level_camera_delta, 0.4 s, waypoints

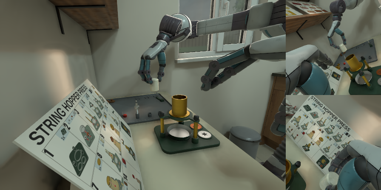R 43 108 578, -1 100 0, -87 -1 -49, 33, tips 22 30 153, 33 83 154, 9 84 154. L 197 109 251, -27 90 35, 54 45 -71, 119, tips 21 14 152, 30 -130 154, 6 -130 154. Base. Camera 344, -2 30 95, 100 7 0

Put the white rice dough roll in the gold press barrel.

R584485394500493499485t500506499i500497499m500497499 L500501500500500500500t500500500i500500500m500500500 B500500500
